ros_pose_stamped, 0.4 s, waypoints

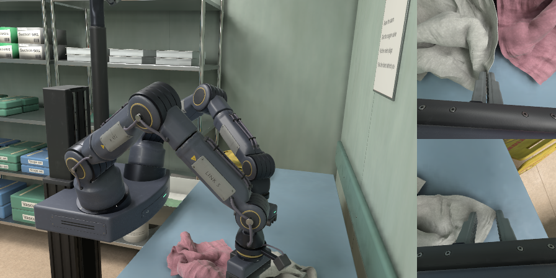R 546 -331 854, 0 0 -100, -45 -89 0, 31. L 529 -134 895, 0 -1 -100, -95 31 0, 2. Base. Camera 628 -1029 1409, -25 94 -24, 96 27 3
right_pose: {position: {x: 0.5461, y: -0.3311, z: 0.8543}, orientation: {x: -0.973, y: 0.231, z: -0.002, w: 0.000}}
right_gripper: {position: 0.0307}
left_pose: {position: {x: 0.5288, y: -0.1339, z: 0.8946}, orientation: {x: 0.587, y: -0.809, z: 0.002, w: 0.003}}
left_gripper: {position: 0.0020}
base: {forward: 0.0000, left: 0.0000, turn_left: 0.000}

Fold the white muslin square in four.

right_pose: {position: {x: 0.5450, y: -0.3310, z: 0.8492}, orientation: {x: -0.973, y: 0.232, z: 0.000, w: -0.001}}
right_gripper: {position: 0.0287}
left_pose: {position: {x: 0.5289, y: -0.1339, z: 0.8946}, orientation: {x: 0.587, y: -0.809, z: 0.002, w: 0.003}}
left_gripper: {position: 0.0022}
base: {forward: -0.0002, left: 0.0002, turn_left: 0.000}
